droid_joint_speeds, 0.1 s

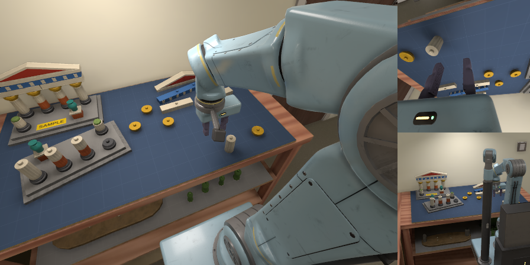R joints -3 -11 -3 130 -20 72 -19, 320 -1 121, 0 0 -100, 0 100 0, 40. Torso joints 380. Base. Camera 12 155 505, 61 -25 -75, -39 -92 0

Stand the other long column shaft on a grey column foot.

[0.19, 0.03, -0.37, 0.15, 0.00, -0.24, -0.43, 0.45, 0.000, 0.000, 0.000, 0.00]
